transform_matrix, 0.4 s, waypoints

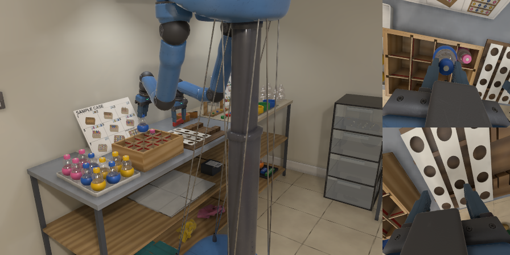R 505 -292 151, 0 0 -100, -17 -98 0, 68. L 566 -36 235, 26 0 -97, 0 -100 0, 29. Base. Camera -754 1197 740, 58 -75 -32, -79 -61 -3
right matrix: 0.985 -0.174 0.001 0.505 -0.174 -0.985 -0.002 -0.292 0.002 0.002 -1.000 0.151; gripper: 0.068
left matrix: 0.966 0.000 0.259 0.566 -0.002 -1.000 0.005 -0.036 0.258 -0.005 -0.966 0.235; gripper: 0.029
base: 0.000 0.000 0.000

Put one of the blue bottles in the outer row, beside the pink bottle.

right matrix: 0.985 -0.174 0.001 0.505 -0.174 -0.985 -0.002 -0.292 0.002 0.001 -1.000 0.151
left matrix: 0.966 -0.001 0.258 0.567 0.000 -1.000 -0.004 -0.036 0.258 0.004 -0.966 0.171; gripper: 0.027
